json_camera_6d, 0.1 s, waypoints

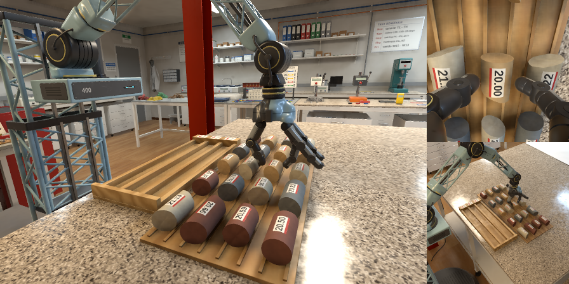R 175 51 678, 7 97 24, 90 4 -43, 47, tips 0 -36 175, 30 119 162, 0 34 178, -30 119 162. Base. Camera 301, -3 -96 -27
{"arm": {"position": [0.175, 0.051, 0.678], "rotation": [0.427, -0.251, 0.869, 0.902, 0.043, -0.431], "gripper": 0.047, "thumb": [0.000, -0.036, 0.175], "index": [0.030, 0.119, 0.162], "middle": [0.000, 0.034, 0.178], "ring": [-0.030, 0.119, 0.162]}, "base": [0.000, 0.000, 0.000]}

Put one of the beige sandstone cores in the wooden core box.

{"arm": {"position": [0.175, 0.063, 0.682], "rotation": [0.426, -0.247, 0.870, 0.902, 0.050, -0.428], "gripper": 0.047, "thumb": [0.000, -0.037, 0.176], "index": [0.030, 0.124, 0.156], "middle": [0.000, 0.034, 0.178], "ring": [-0.030, 0.124, 0.156]}, "base": [0.000, 0.000, 0.000]}
